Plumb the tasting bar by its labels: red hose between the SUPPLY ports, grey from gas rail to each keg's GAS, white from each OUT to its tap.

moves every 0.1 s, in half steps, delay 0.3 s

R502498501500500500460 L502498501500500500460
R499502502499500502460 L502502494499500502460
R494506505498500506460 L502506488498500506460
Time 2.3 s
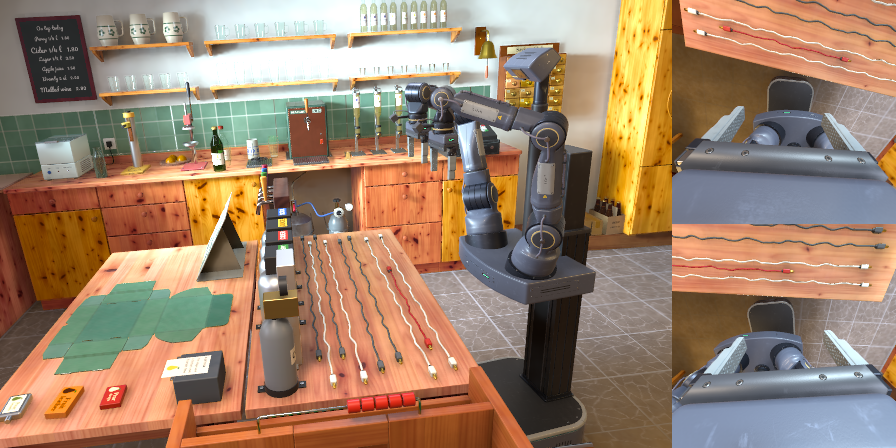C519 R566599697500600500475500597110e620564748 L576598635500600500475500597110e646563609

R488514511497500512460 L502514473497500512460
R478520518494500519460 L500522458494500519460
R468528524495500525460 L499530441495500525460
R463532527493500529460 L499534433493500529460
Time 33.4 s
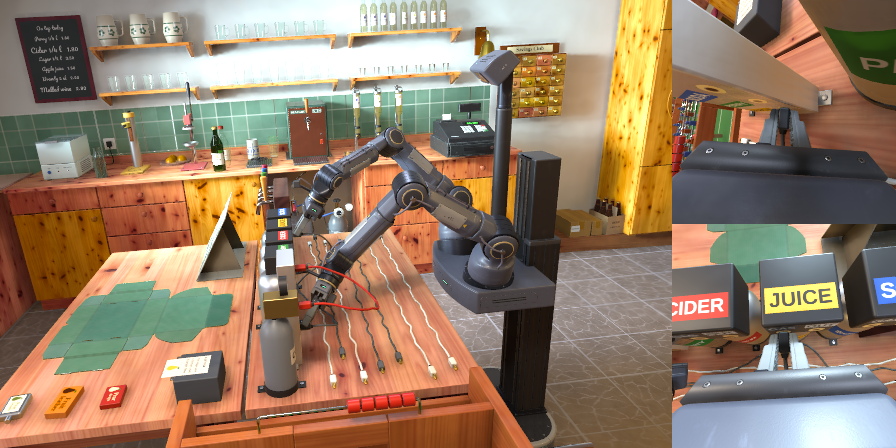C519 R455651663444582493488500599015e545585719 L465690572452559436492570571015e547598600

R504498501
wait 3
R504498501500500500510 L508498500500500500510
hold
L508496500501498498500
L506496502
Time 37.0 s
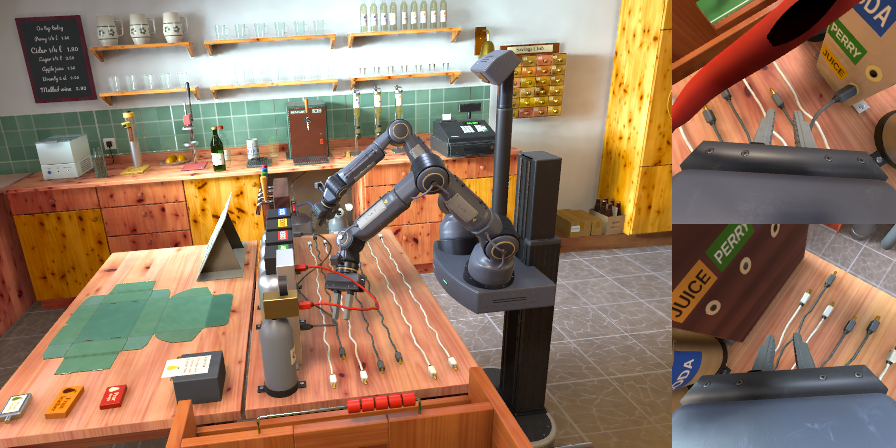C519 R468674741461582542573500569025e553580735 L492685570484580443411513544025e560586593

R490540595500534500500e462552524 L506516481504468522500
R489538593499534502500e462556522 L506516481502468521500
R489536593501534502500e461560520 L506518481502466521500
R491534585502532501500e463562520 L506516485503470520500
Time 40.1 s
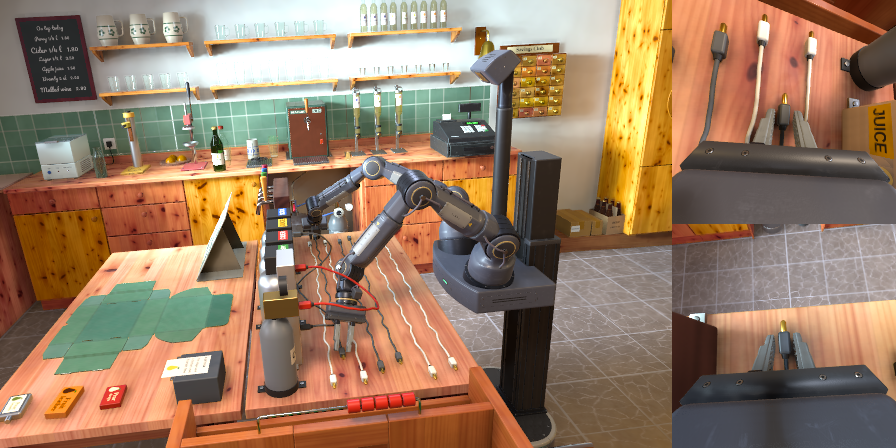C519 R462705793493582557599500513025e532615746 L492704559486579441404474488025e550596592

R502498501
hold
R502498499500500500475 L502500501500500500475
R502498499
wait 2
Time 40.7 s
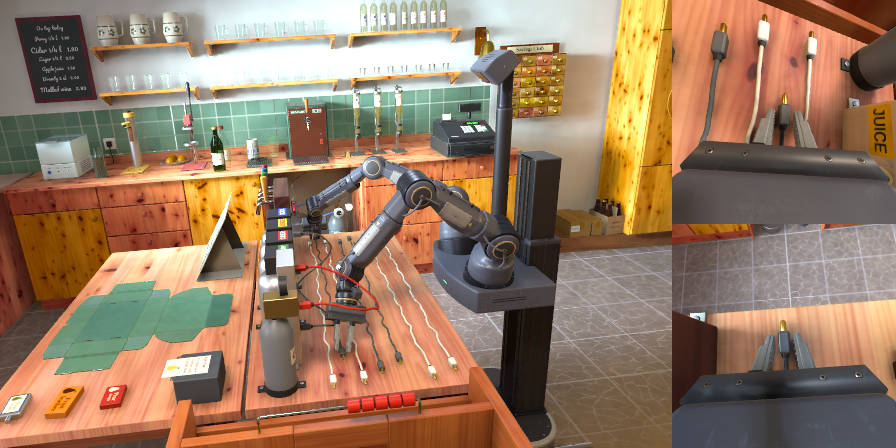C519 R462705792493582557599500513025e532615746 L492704559486579441404474488025e550596592

hold
hold
R502496499 L502500499
R503490497 L502492501
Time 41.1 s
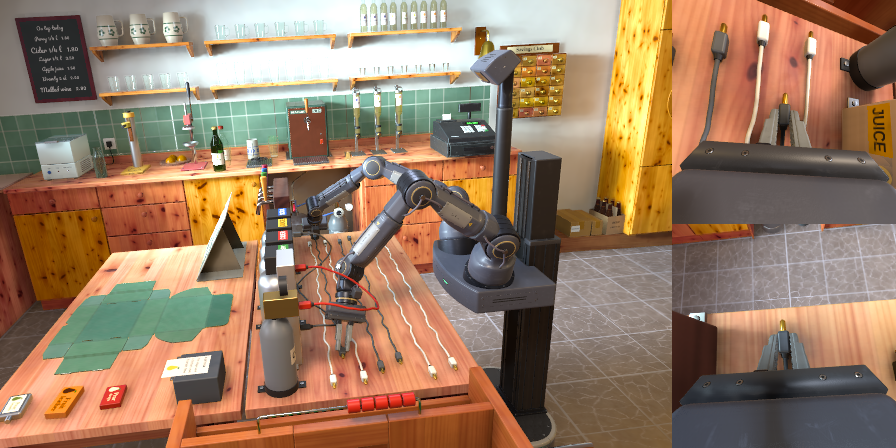C519 R462705792493582557599500513016e532615746 L492703559486579440404474488015e550596593

R502480494 L503484505
R502464486500496500500 L507470512499504498500
R502450478500492500500 L515460521500510494500
R503434468500488500500 L522454532500518487500
R502426459500484500500 L529458536499522481500
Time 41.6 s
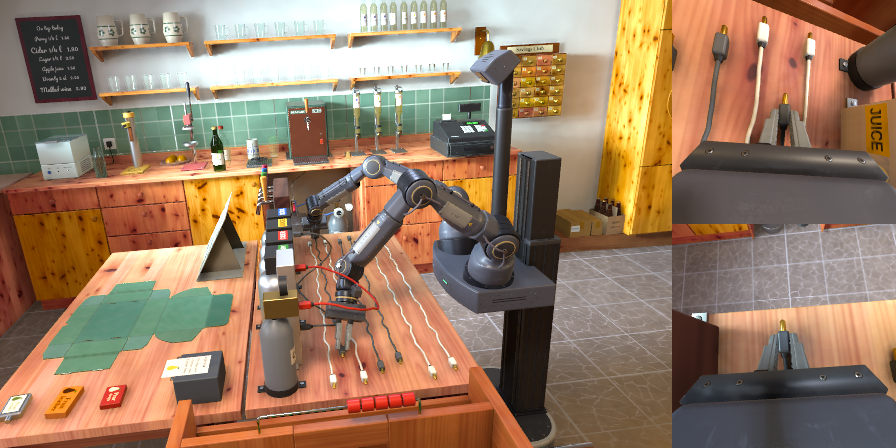C519 R462703792493582557599500513015e532614746 L492702559487579440404474488015e551595593

R499418454500480500500e533444495 L535462537498526479500
R500418450498478499500 L539464539499528477500
R503426449498476499500 L539464539499530477500
R503436442498474499500 L532464539499530477500
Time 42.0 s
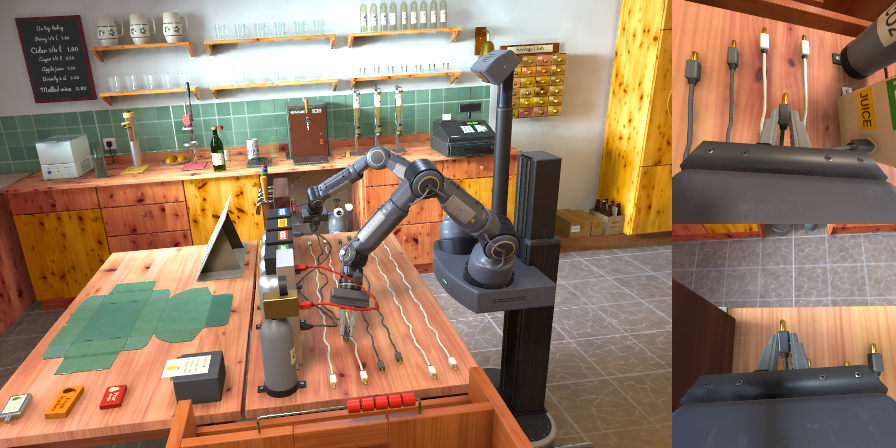C519 R462691786488582556598500521015e537603744 L496694565487580441401483499015e557588594

R502450436500472500500 L524466532497530476500
R505462433500470500500 L515468527494528477500
R507472429500468500500 L504468522492528479500
R507478427500466500500 L496466520490530478500
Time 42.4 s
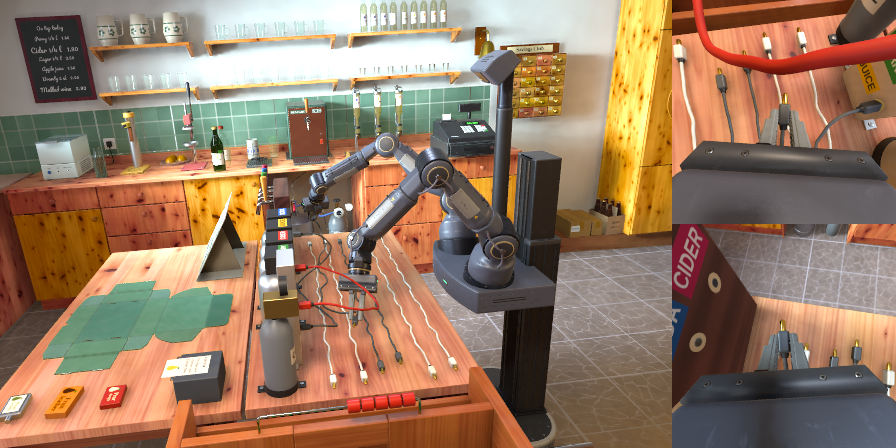C519 R462675775478582552592500538015e545592743 L504686574488581443402499521015e564581594

R507480427500468500500 L491468516489530480500
R509480428500468500500 L489468516487530480500
R510478426498466499500 L489468516487530480500
R508478425498466499500 L489468516487530480500e499500504
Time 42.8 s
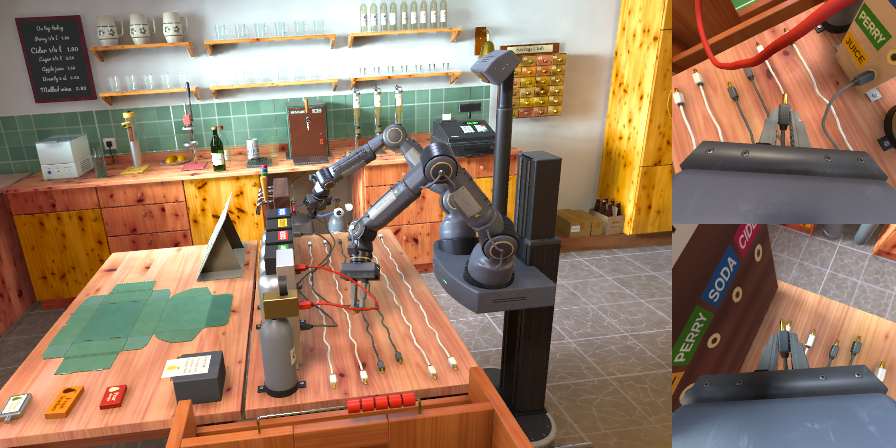C519 R462669760467582546581500559015e551584740 L505679579488580441410517541015e566579596

R508478425500468500500 L486472511487530481500
R510480424500468500500 L482476505486530483500
R510480426500466500500 L477482499484530485500
R509480428500466500500e513494504 L475486493481528486500
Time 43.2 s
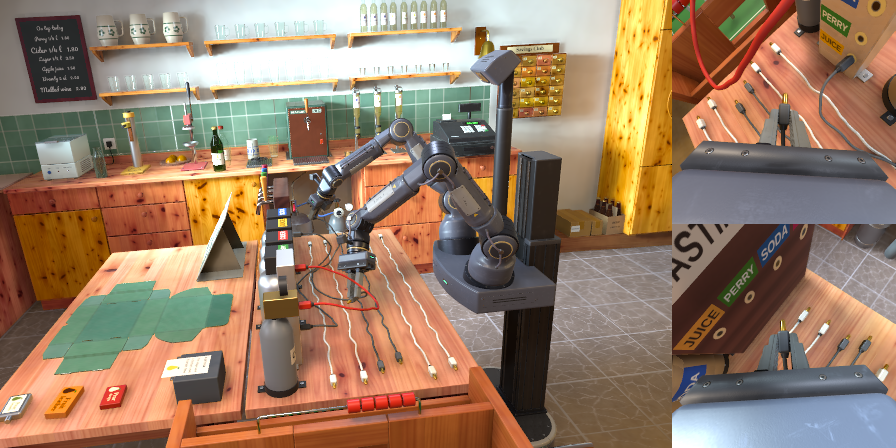C519 R464665745457582536564500576015e557579739 L502673582487576437425534557015e567578597

R510478426500466500500e511494505 L470490489479530487500
R509480428500468500500 L468490488481530488500
R510478426498468499500 L468490488481530488500
R512480424498468499500 L469492486481530488500
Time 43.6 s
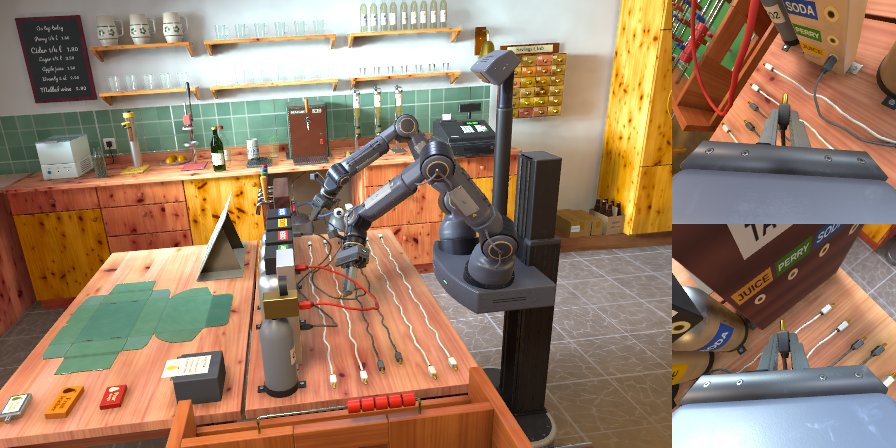C519 R465661729449582525543500590015e561576739 L497669582481570431444549566015e565579599

R511480426500468500500 L469492486481530488500
R509480428500468500500 L466492488480528490500
R501482434500468500500 L463494485478530491500
R489484445500472500500 L461496484478530491500
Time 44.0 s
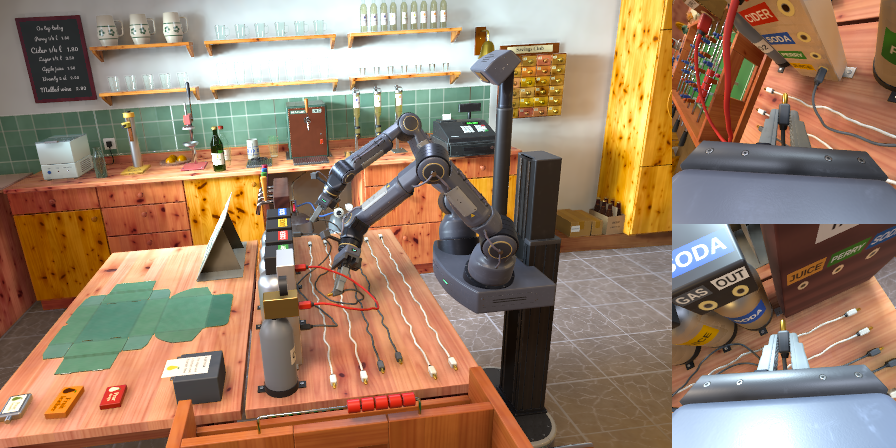C519 R467657713445583512521500598015e563575739 L490667580471562427464564568015e563580600

R477490458500476500500 L461498482481528492500
R469494472498482499500 L463500483485522495500
R470496487500488500500 L473500486488516498500
R480498496499492502500 L484500491492510500500
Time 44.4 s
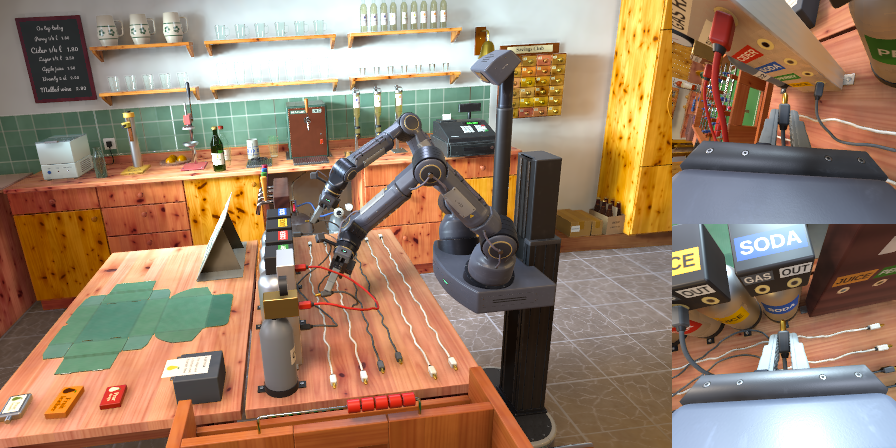C519 R467653699443583500498499600015e562575738 L482666577460553425483576563015e560582601

R492498498
R500498500
hold
L502498501
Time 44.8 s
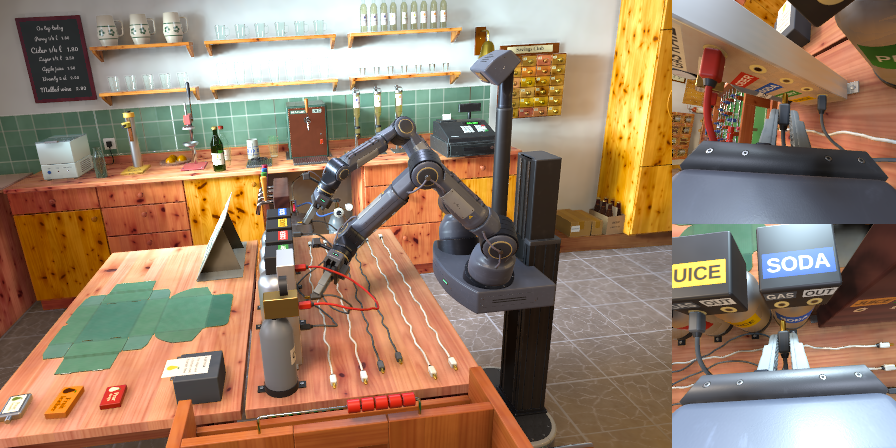C519 R461653695444583494488500599015e557578738 L475667574452547426493582557015e558584601

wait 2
R498498499501500498500 L498498499500502500500
R490498499 L490498497
R484498499 L484498497
R480498498 L480500498
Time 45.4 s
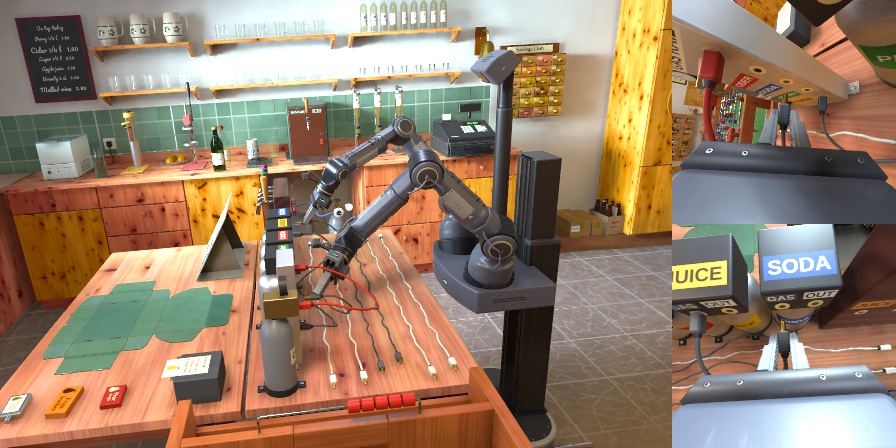C519 R460653695444582493488500599015e557579739 L475667574452547426493582557015e558584601

R476498497 L478498498500502500500
R475498495 L475498495
R473498494501500504500 L472498496499504502500
R464500495500500506500 L463498497
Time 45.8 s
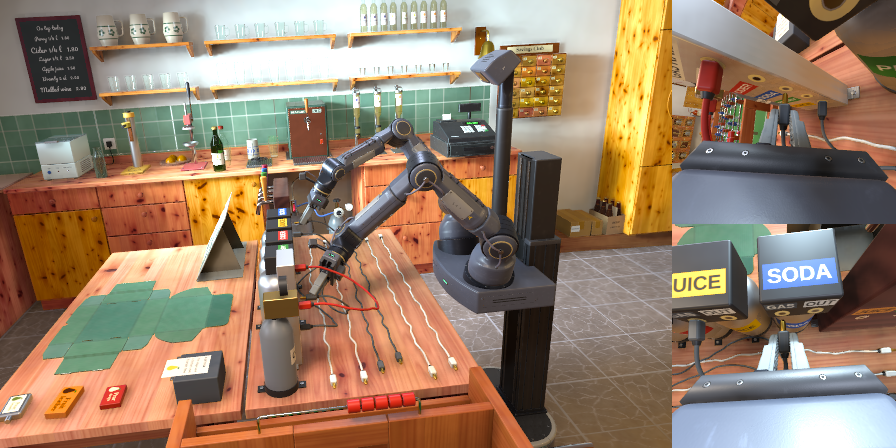C519 R457653695444583493488500599015e554580738 L472667573451547427494582557015e557586602

R462500495498500508500 L459498496499506504500
R462500495 L457498496
R466500494e484516499 L461500497500508506500
hold
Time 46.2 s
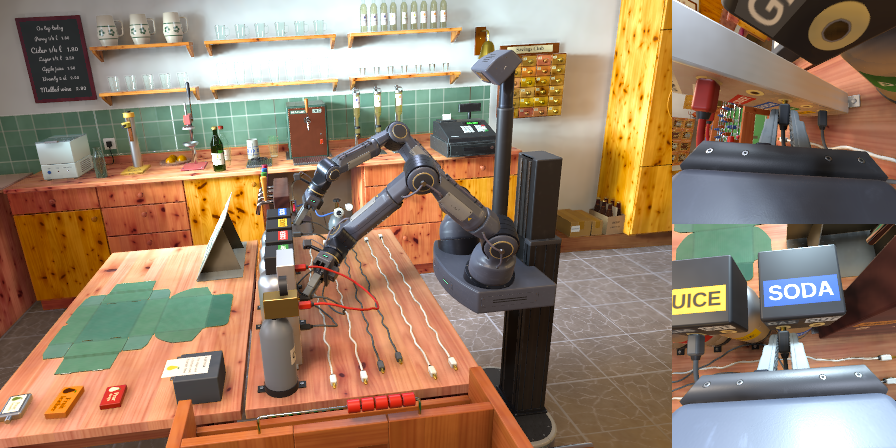C519 R452653695444582494488499599015e550583736 L467667573451547427494582557015e554589602

hold
hold
R478500496 L475498499499506504500
R496498499500500500500 L492498500499502502500
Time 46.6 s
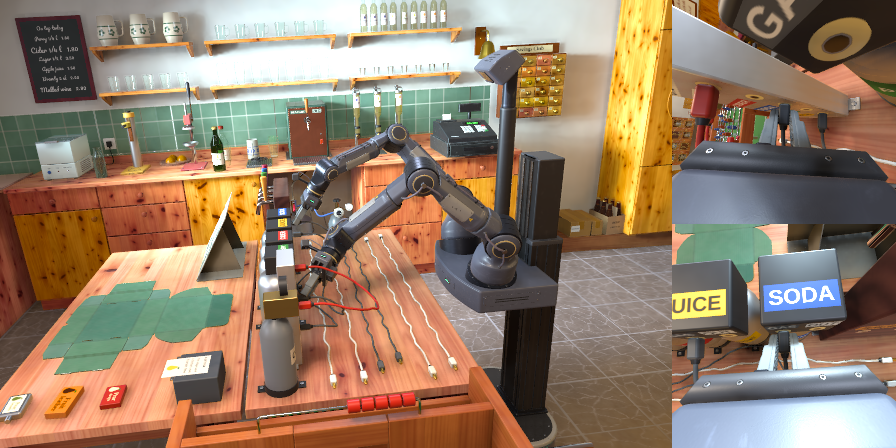C519 R451653694444582494488499599015e548586736 L466667573451547427494582557015e553590602

R506498500501500498500 L502498501500500500500
R511498499 L508498502
R511498499499502498500 L508498502
L506498502501500498500e500502494
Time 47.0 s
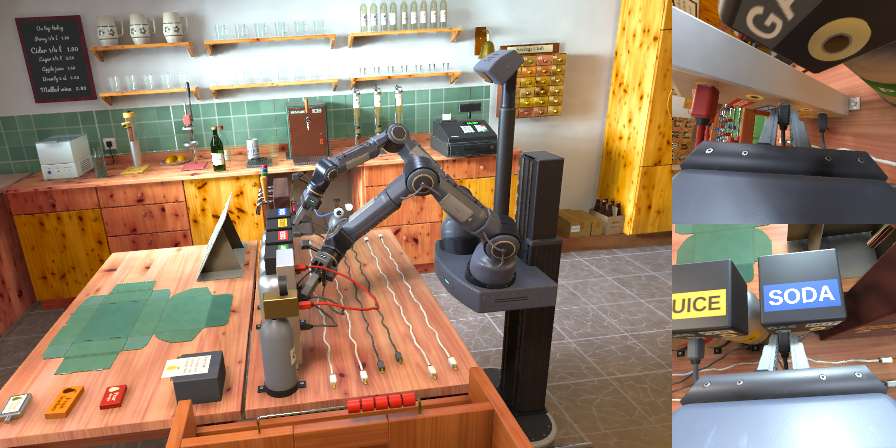C519 R451653694444583494488499599015e549585736 L466667573451547427494582557015e553589602

R510498501501500498500 Le500504494
hold
L508498502
hold
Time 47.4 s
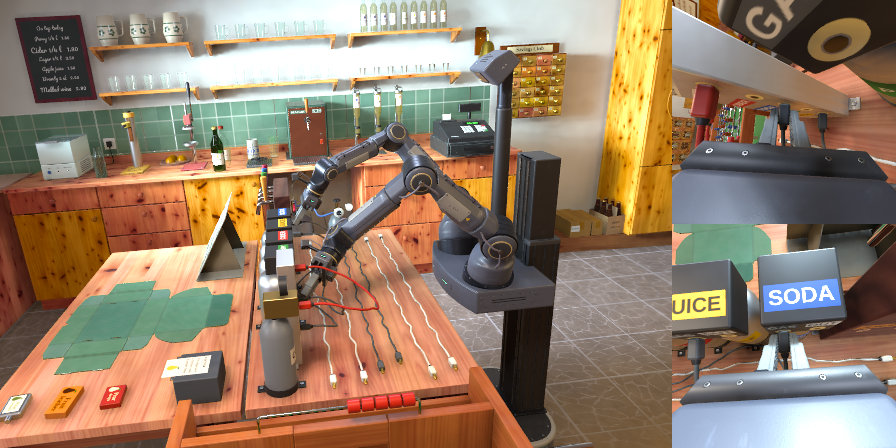C519 R451653694444583494488500599015e550583737 L466667573451547427494582557015e554588602

R504496501500500500500 L504496501500500500500
hold
hold
hold
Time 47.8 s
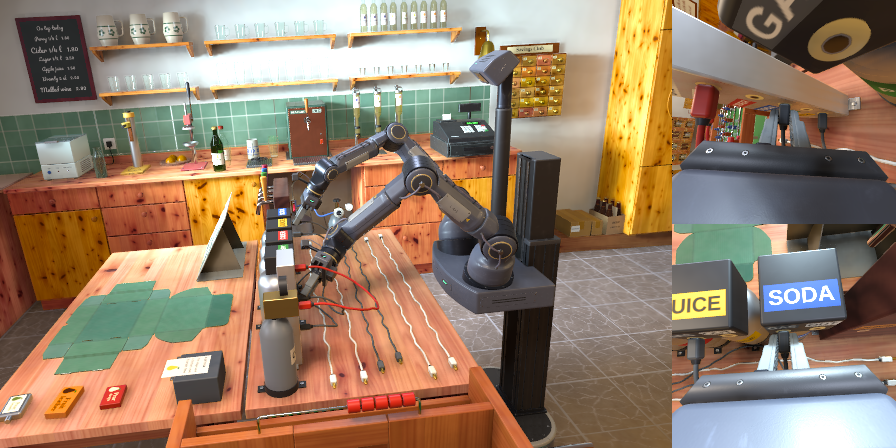C519 R451653694444583494488499599015e550584737 L466667573451547427494582557015e555588601

hold
R502498501 L502498501
hold
hold
hold
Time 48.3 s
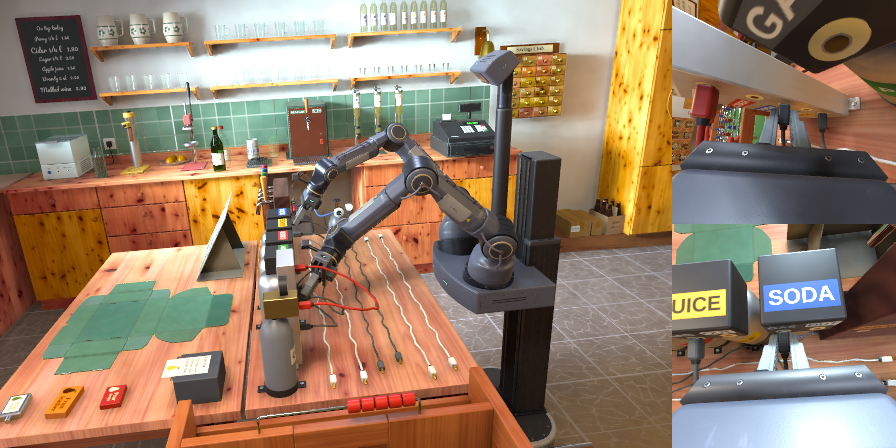C519 R451653694444583494488499599015e550584737 L466667573451547427494582557015e555588601

R502498501500500500510 L502498501500500500510
hold
hold
hold
hold
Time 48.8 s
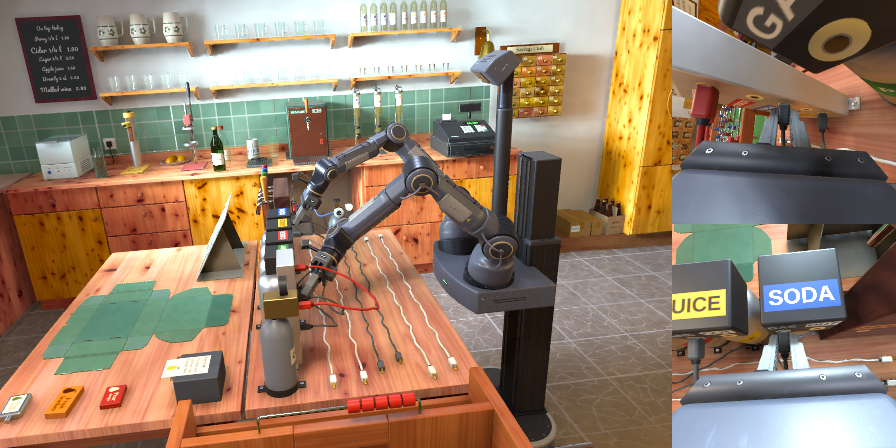C519 R451653694444583494488500599016e550584737 L466667573451547427494582557015e554589601

hold
R506496500 L506496502
R515490500 L512494508
R522482502501500498500 L520488516500498500500
R525474507501502498500 L530482526502496501500
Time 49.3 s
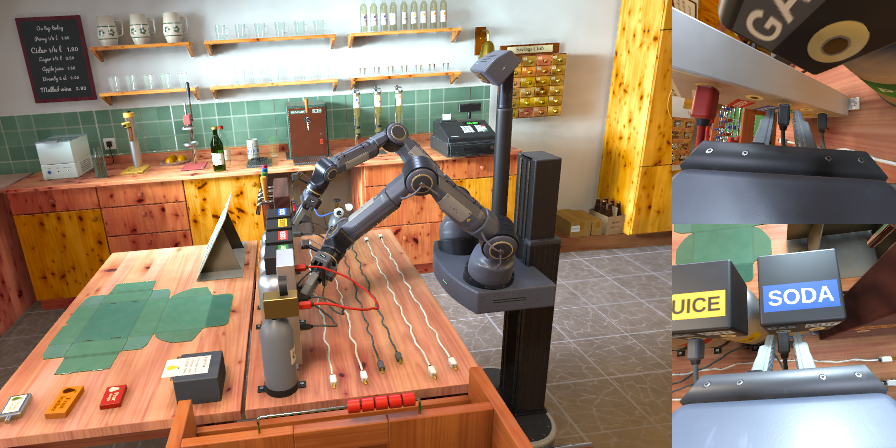C519 R451652695444583494488500599025e550584737 L466667573451547427494582557025e554589601

R529472515500506500500 L541478529506490502500
R537474530500514500500 L559478526510484503500
R545482547499520502500 L575480520513478504500
R546492562499526502500 L586486513515472505500
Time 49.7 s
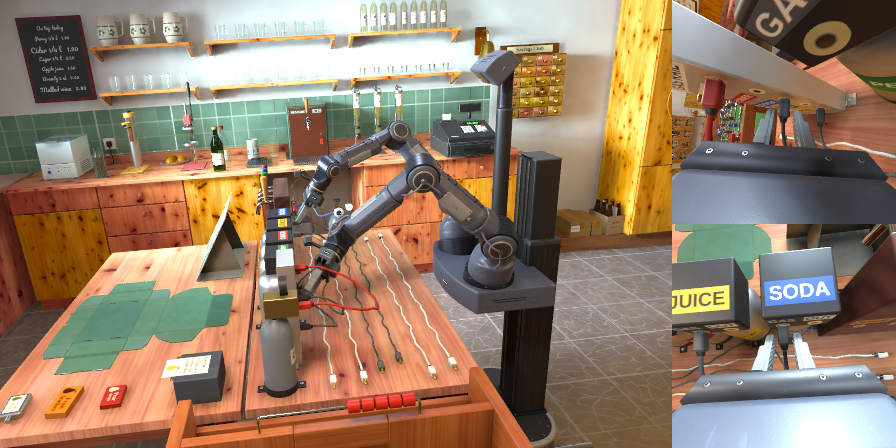C519 R454649695445583494488499599025e553582737 L470665576452548426494582557025e556586602

R548502571499532502500 L591492508517468507500
R545510572499534502500 L590502506518466510500
R542518569501534502500 L588510505518466510500
R535526565502534501500 L582520506518466510500
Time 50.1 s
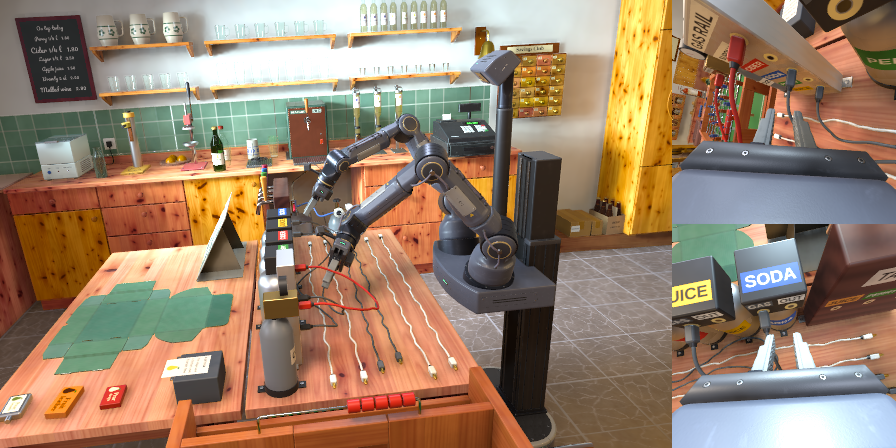C519 R463646704444583501502500600025e562576740 L484661580461553425482576562025e564580602

R528532560500534500500 L580524505517466511500
R523538557500534500500 L578528504517466513500
R521542556500532500500 L578526504517466513500
R520542552500532500500 L574528503516466511500
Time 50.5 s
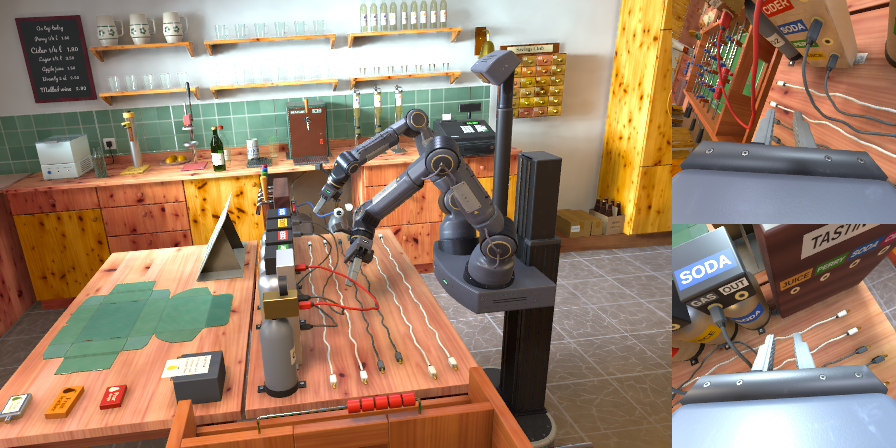C519 R471650719445582515526500596025e570572740 L502663582476561424462566565025e570575601

R520542552500534500500 L569530500516466511500
R518542551502532501500e477512501 L560534489515468513500
R519544554502534501500 L551540476514468515500
R520544552500534500500 L536546463512468516500e495510474
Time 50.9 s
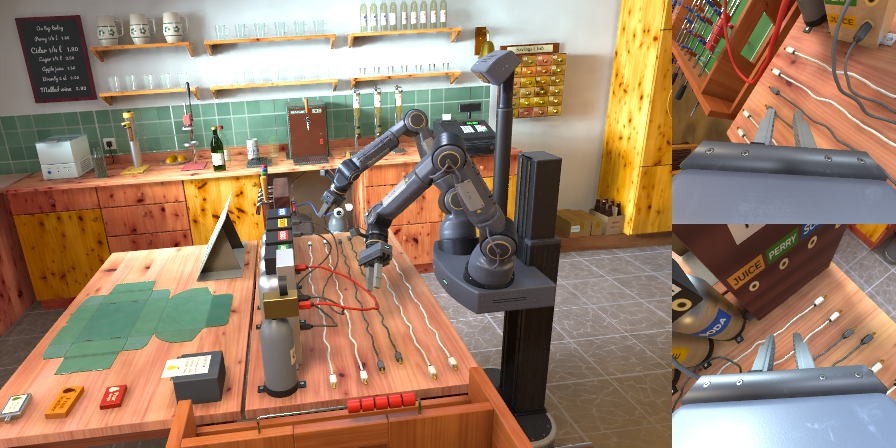C519 R475659731450582528549500587025e569572740 L518669583488568428440553560025e574573599

R521542550500532500500 L522548452511468518500
R520542552500532500500 L518550445509466517500
R522542552500534500500 L513548441509466517500
R522542552500534500500 L501542442507468519500
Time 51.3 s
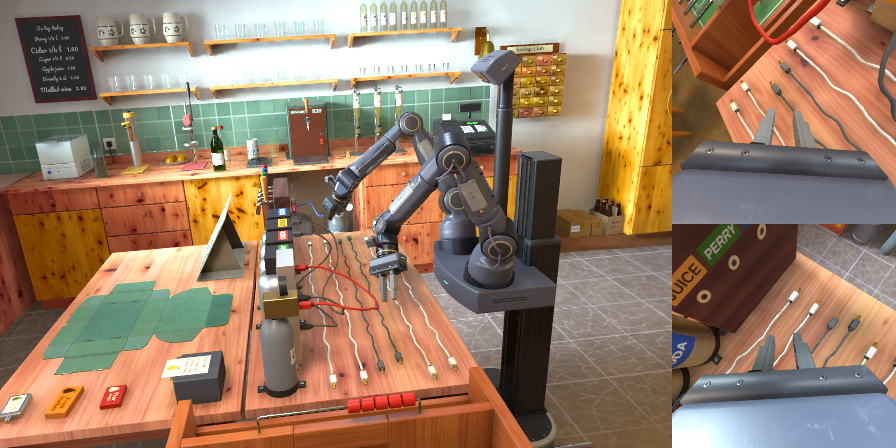C519 R479668742458582540569500572025e564575740 L529677578497574433422540548025e575573596

R522542552500534500500 L491534439506468521500
R520542552500532500500 L480524440504468520500
R522544552500534500500 L473518438503466520500
R523544551500534500500 L466514438502468521500
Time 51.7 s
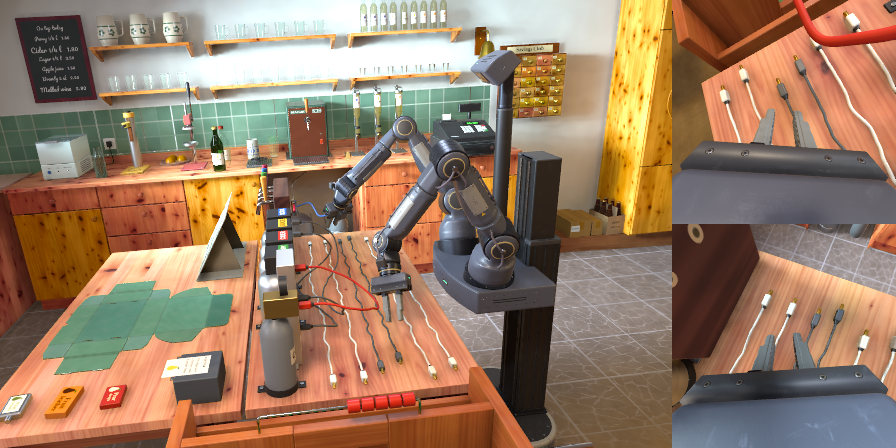C519 R483677753469582549584500554025e559578740 L531687566503578438408527530025e572577591

R521542548500532500500 L466512438502468521500
R519536543500528500500 L470510445501472519500
R516530536500524500500 L476508453500476515500
R513520525500518500500 L484506468501484511500
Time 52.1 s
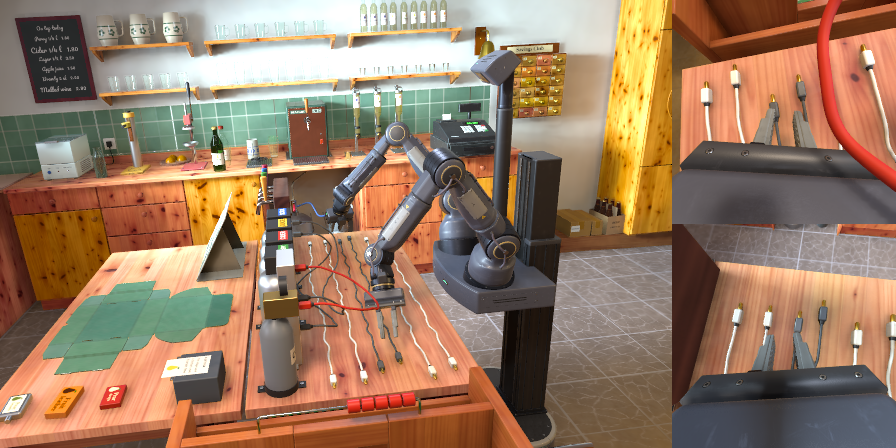C519 R487687764482582555595500531025e553583740 L525692553506580441401512507025e568581586

R508512515500510500500 L491504481502492507500
R505504506
hold
L500498500
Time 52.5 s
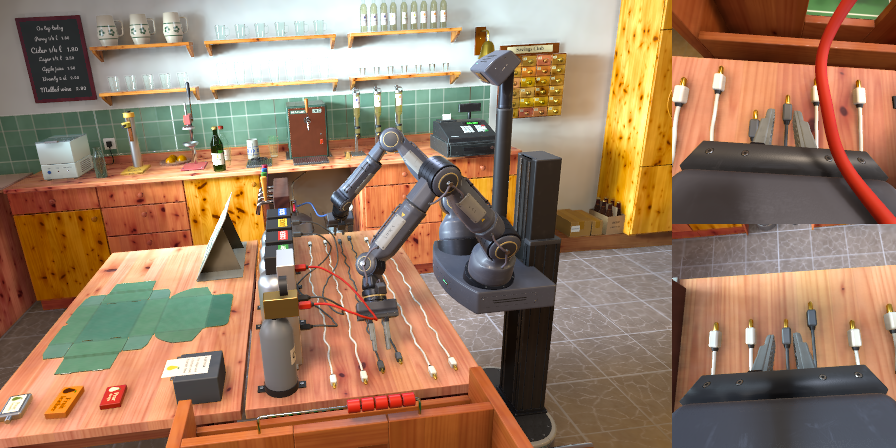C519 R490694772492582557599500514025e548588741 L519694543507582443401501489025e565586583

hold
L502498501500498500500
hold
R502498501
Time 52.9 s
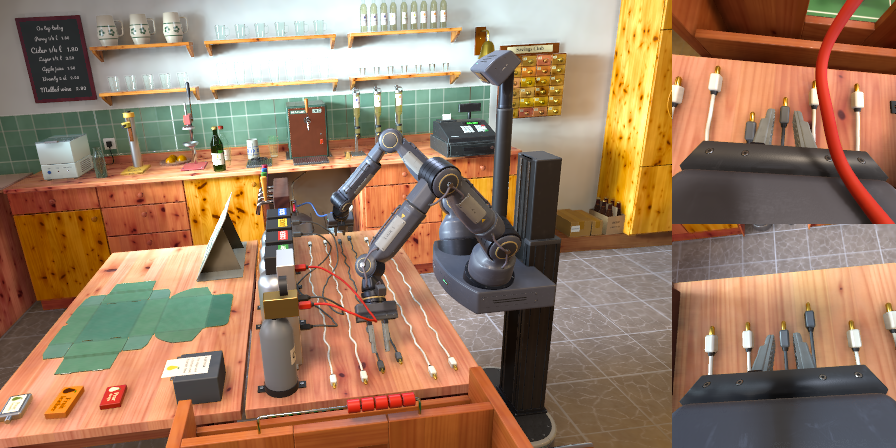C519 R491694773493582557599500513025e548588742 L519694542507582443401500488025e565586583

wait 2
L502500501
R501500502
hold
R502498501
hold
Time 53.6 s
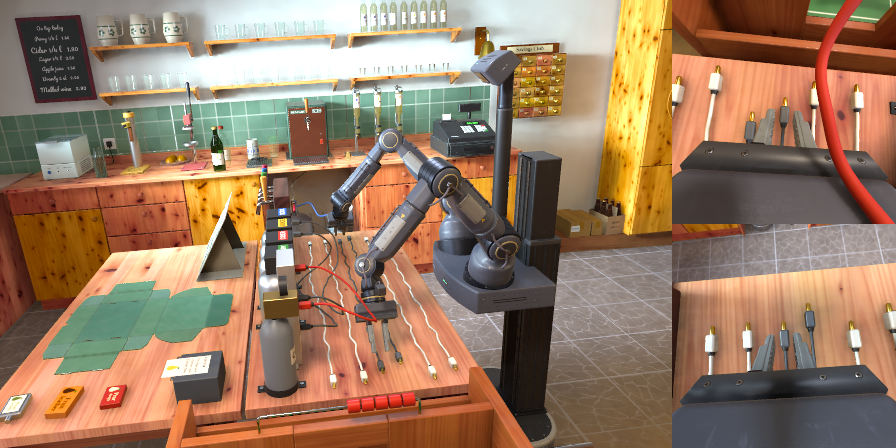C519 R491694773493582557599500513025e548588742 L519694542507582443401500488025e564586583

hold
R501506502 L502506499
R502514507 L501514496500502500500
R501524511 L500524494
R500530513 L500530494
